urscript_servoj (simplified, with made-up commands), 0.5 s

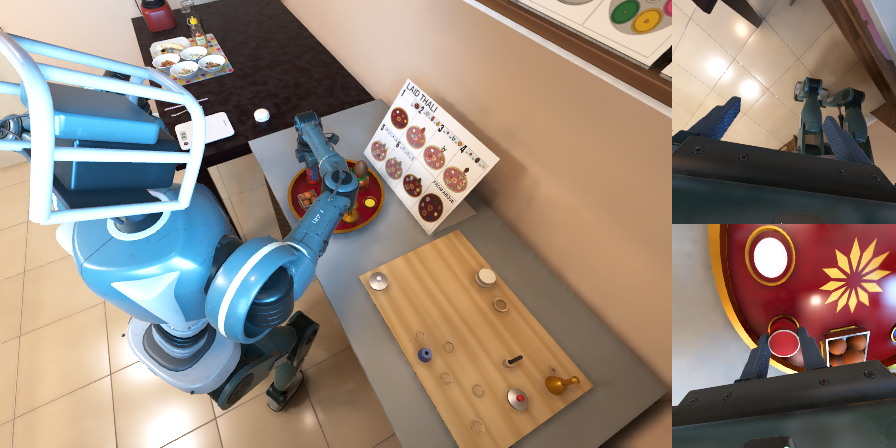R joints 79 -3 -87 50 80 -86 86, 546 39 43, 0 1 -100, -53 -85 0, 36. L joints 109 91 -79 140 -67 109 -128, 247 329 238, 0 0 -100, 0 -100 0, 110. Torso joints 338. Base. Camera -62 -446 848, 48 31 -82, 52 -85 -1
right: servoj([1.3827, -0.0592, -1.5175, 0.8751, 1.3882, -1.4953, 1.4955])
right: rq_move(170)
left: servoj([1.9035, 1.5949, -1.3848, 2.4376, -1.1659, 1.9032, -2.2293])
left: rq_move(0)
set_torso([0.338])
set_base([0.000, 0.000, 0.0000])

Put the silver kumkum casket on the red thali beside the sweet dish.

right: servoj([1.3661, -0.0647, -1.5220, 0.8617, 1.3783, -1.4808, 1.4896])
right: rq_move(193)
set_base([0.000, 0.000, -0.0001])
